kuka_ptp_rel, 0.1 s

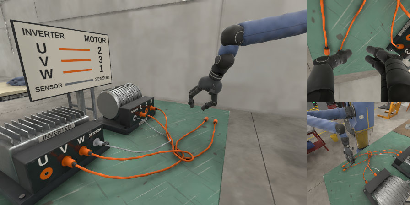R joints 119 62 -123 122 -69 -19 117, 736 -427 130, 44 -12 -89, 79 52 32, 38, tips 0 -31 176, 15 30 178, -15 30 178. Torso joints 619. Base. Camera 360 298 389, 67 -68 -30, -71 -70 1

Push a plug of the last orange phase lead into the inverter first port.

PTP_REL {A1 -0.18, A2 -0.25, A3 -0.54, A4 -4.81, A5 -1.45, A6 6.34, A7 -0.86}
GRIP(38.6)
